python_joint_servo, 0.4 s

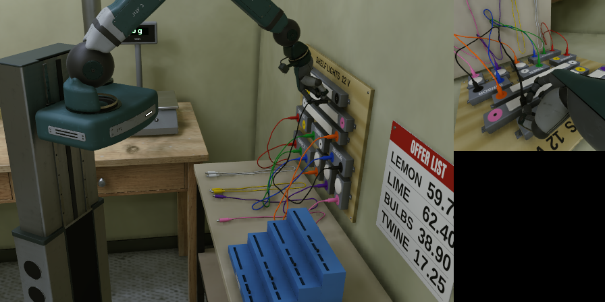R joints -44 37 92 18 -107, 556 433 381, 82 0 -57, -44 64 -63, 1, tips 19 36 106, 23 57 109, 6 46 62. Torso joints 901. Base. Camera 879 -1002 854, -37 83 -41, 91 41 2
arm.servo_j([-0.772, 0.642, 1.610, 0.306, -1.875])
arm.gripper.move(0.001)
arm.move_thumb(0.019, 0.036, 0.106)
arm.move_index(0.023, 0.057, 0.109)
arm.move_middle(0.006, 0.046, 0.062)
torso.move(0.901)
base.move(0.000, 0.000, 0.000)

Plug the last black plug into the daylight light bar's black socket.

arm.servo_j([-0.779, 0.572, 1.721, 0.263, -1.877])
arm.gripper.move(0.000)
arm.move_thumb(0.021, 0.047, 0.100)
arm.move_index(0.020, 0.045, 0.101)
